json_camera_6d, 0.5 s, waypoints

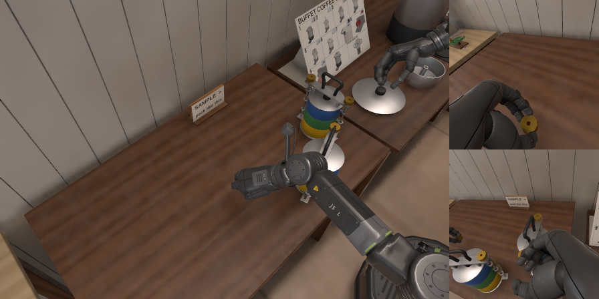R 444 -184 886, -40 90 17, -73 -42 54, 20, tips 15 29 124, 21 65 125, 4 64 125, -12 65 121, -27 68 110. L 67 91 893, -3 28 96, 99 -10 6, 22, tips 15 -26 124, 24 -63 126, 6 -62 125, -10 -43 56, -22 -42 51. Base. Camera 883, -1 -59 -81
{"right": {"position": [0.444, -0.184, 0.886], "rotation": [-0.553, -0.090, -0.828, -0.733, -0.419, 0.535], "gripper": 0.020, "thumb": [0.015, 0.029, 0.124], "index": [0.021, 0.065, 0.125], "middle": [0.004, 0.064, 0.125], "ring": [-0.012, 0.065, 0.121], "little": [-0.027, 0.068, 0.110]}, "left": {"position": [0.067, 0.091, 0.893], "rotation": [-0.112, -0.955, 0.276, 0.993, -0.099, 0.061], "gripper": 0.022, "thumb": [0.015, -0.026, 0.124], "index": [0.024, -0.063, 0.126], "middle": [0.006, -0.062, 0.125], "ring": [-0.010, -0.043, 0.056], "little": [-0.022, -0.042, 0.051]}, "base": [0.000, 0.000, 0.000]}

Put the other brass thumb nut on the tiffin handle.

{"right": {"position": [0.444, -0.184, 0.886], "rotation": [-0.553, -0.089, -0.828, -0.733, -0.420, 0.535], "gripper": 0.021, "thumb": [0.015, 0.029, 0.125], "index": [0.021, 0.065, 0.125], "middle": [0.004, 0.064, 0.125], "ring": [-0.012, 0.065, 0.121], "little": [-0.027, 0.068, 0.110]}, "left": {"position": [0.174, 0.017, 0.788], "rotation": [-0.295, -0.922, 0.250, 0.951, -0.256, 0.175], "gripper": 0.008, "thumb": [0.016, -0.037, 0.122], "index": [0.023, -0.058, 0.124], "middle": [0.005, -0.057, 0.123], "ring": [-0.010, -0.043, 0.056], "little": [-0.021, -0.041, 0.052]}, "base": [0.000, 0.000, 0.000]}
